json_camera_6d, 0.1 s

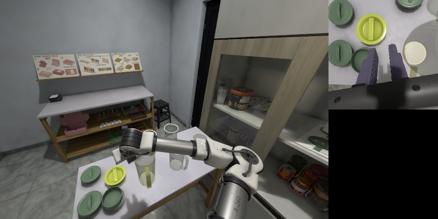R -180 221 559, -34 54 77, 78 -30 55, 19. Base. Head 14 29. Camera 1472, 0 -88 -48
{"arm": {"position": [-0.180, 0.221, 0.559], "rotation": [-0.525, -0.788, 0.320, 0.782, -0.298, 0.547], "gripper": 0.019}, "base": [0.000, 0.000, 0.000], "head": [0.251, 0.499]}

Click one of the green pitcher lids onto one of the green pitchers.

{"arm": {"position": [-0.221, 0.251, 0.555], "rotation": [-0.515, -0.797, 0.315, 0.787, -0.294, 0.542], "gripper": 0.034}, "base": [0.000, 0.000, 0.000], "head": [0.251, 0.499]}
